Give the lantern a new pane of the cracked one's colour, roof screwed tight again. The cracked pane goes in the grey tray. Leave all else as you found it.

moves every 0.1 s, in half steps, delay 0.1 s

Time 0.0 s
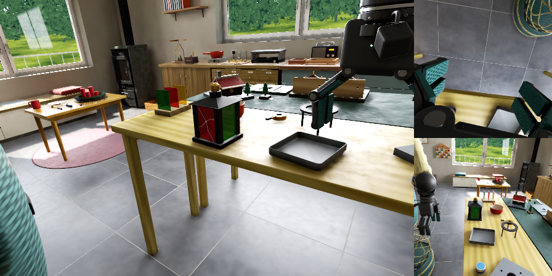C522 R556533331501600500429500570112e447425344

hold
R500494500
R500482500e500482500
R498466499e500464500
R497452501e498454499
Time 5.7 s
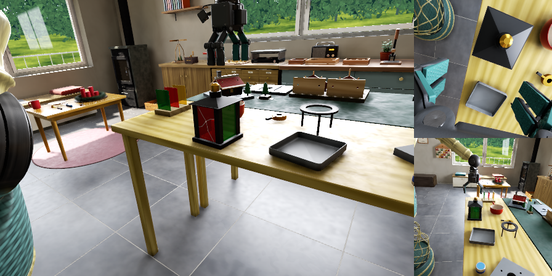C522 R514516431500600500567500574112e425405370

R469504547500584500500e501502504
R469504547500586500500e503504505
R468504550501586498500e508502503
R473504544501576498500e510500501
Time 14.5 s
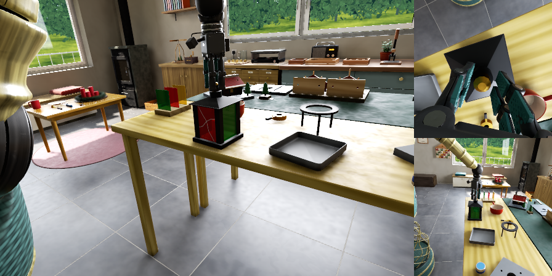C522 R504532447499600500484500599041e479406351

R498500499498608499500
R500502500498608499500
R500500500501608498500e412500548
R498498499501608498500
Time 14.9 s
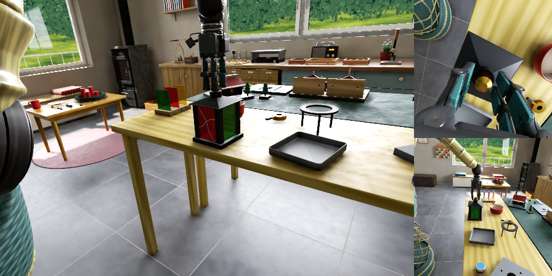C522 R504533447500600500568500573041e454404363

R499498497498608499500
R500500500498608499500e414518553
R499500502499596497500
R500500500501580498500
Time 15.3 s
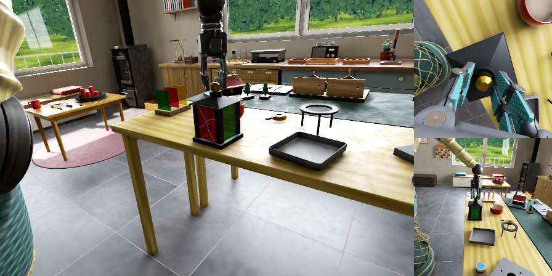C522 R504532447500600500600500505041e436407374

R501500498500552500500
hold
R500500500500504500500
hold
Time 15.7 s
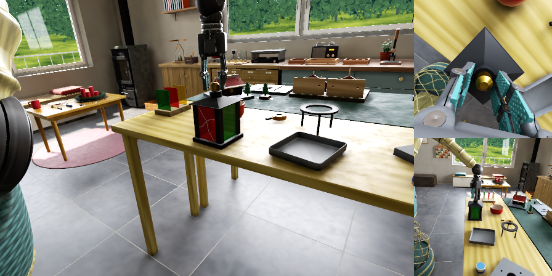C522 R504532447500600500598500481041e431409377

R498498499500498500460
hold
R501500498500500500500
R498502499
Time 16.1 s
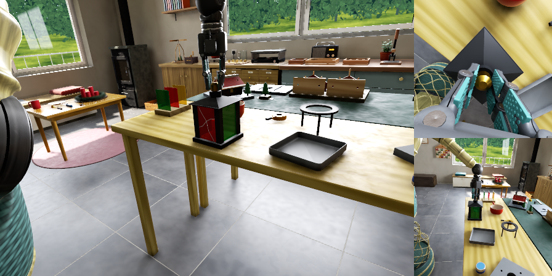C522 R504532447499600500598501481025e431409377

hold
R497502501498482499500
R497502501498456499500
R498502499500428500500e556482464
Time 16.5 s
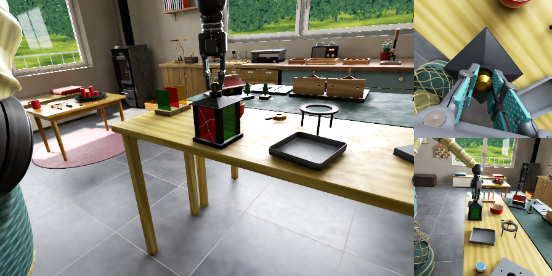C522 R504532447500600500600500490025e432408377

R497502501500406500500
R497502501502394501500
R497502501501388503500e594486445
R497502501501388503500
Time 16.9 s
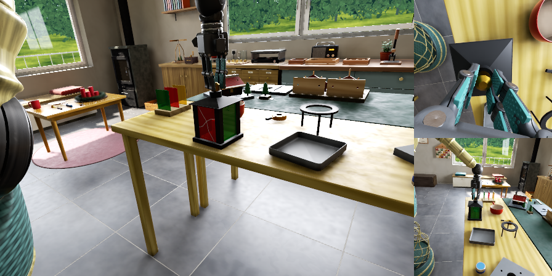C522 R504532447501600500583500556025e446405368

R497502501501390503500e601498445
R497502501501390503500
R497502501501388504500
R497504501499388504500e605518451
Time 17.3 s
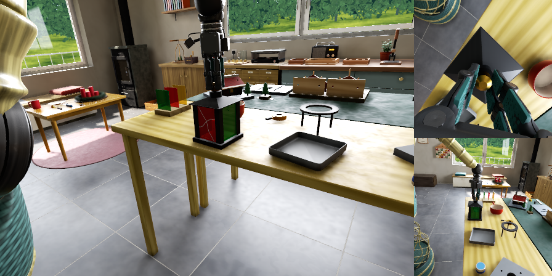C522 R504532447501600500507500600025e470404355

R497504501499388502500
R497502501499390502500
R497502501499390504500e600536460
R497502501499388504500
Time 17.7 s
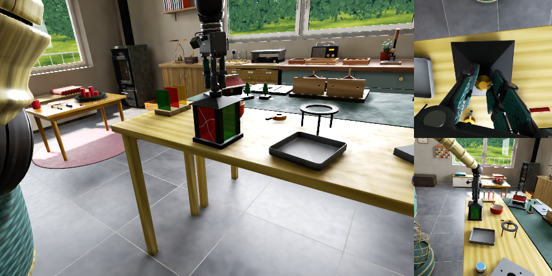C522 R504532447501600500432501574024e490409346

R497502501499388502500e598546466
R497502501501390503500
R498502499501390503500
R498502499499388502500e580558474
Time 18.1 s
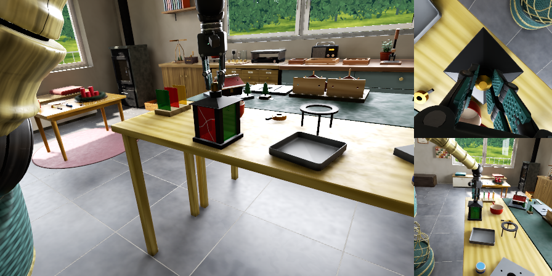C522 R504532447501600500400501501024e508419340

R497502501499390502500
R499502502499390502500
R499502502499388502500e568560485
R500502500499388504500
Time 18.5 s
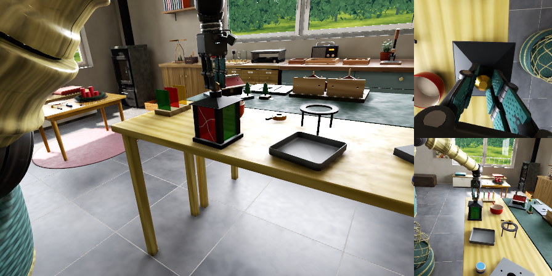C522 R504532447501600500423501436024e518427337

R500502500499390504500
R500502500499390502500e549558491
R499502502499390502500
R499502502497390501500
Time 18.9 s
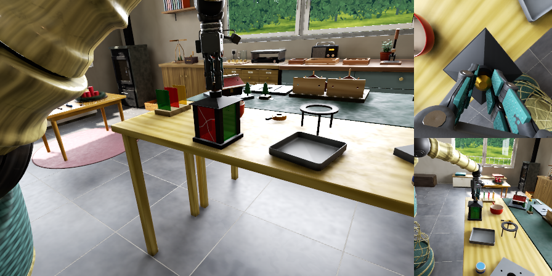C522 R504532447501600501494501400024e530438334

R499502502497390501500e536550500
R500502500497400501500
R502502501497418501500
R499502502498446499500
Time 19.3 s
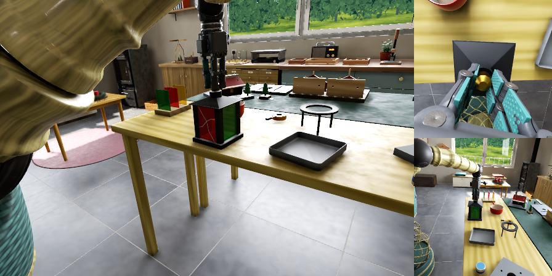C522 R504532446500600501568500427024e538449333

R499502502498476499500
hold
hold
R499502502498500499516
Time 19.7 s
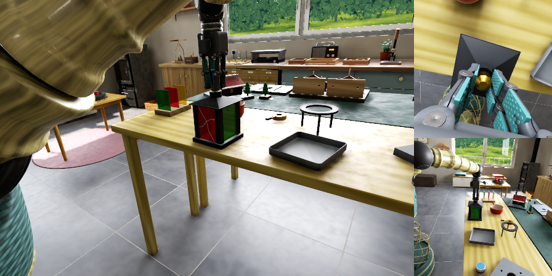C522 R504532446500600501575500434024e538450333

hold
hold
hold
R500498500500506500500
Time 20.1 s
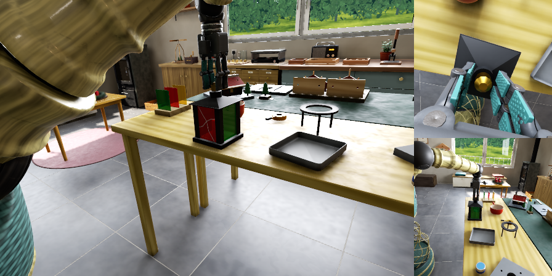C522 R504533447500600500575500434041e538450334

R500498500500528500500
R500500500500556500500e491484501
R498500499500584500500
R498500499500600500500
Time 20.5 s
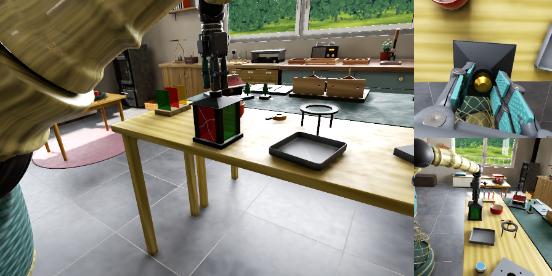C522 R504533447500600500553500415041e537448334

R498498499500606500500e467460504
R498498499500608500500
R500498500500610500500e462454506
R500498500500608500500
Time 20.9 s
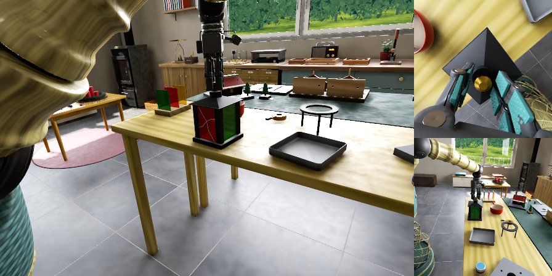C522 R504533447499600500477500403041e530440334

R497498501501608498500e454450512
R498500499499608497500
R498500499498608499500
R498498499500610500500e437450517
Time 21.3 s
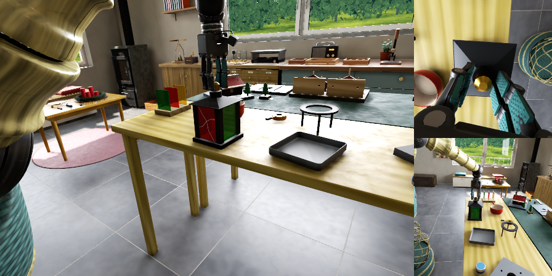C522 R504533447500600500414500449041e521429337

R498498499500610500500
R500498500500608500500
R500498500500608500500e425452528
R498498499499608497500
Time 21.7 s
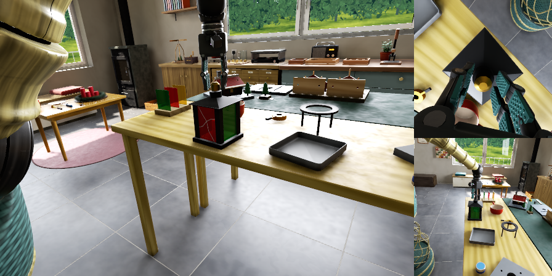C522 R504532447499600500407499537041e502415342

R498500499498608499500e417460533
R497500501500608500500
R500498500501608498500e414468534
R501498498499608497500
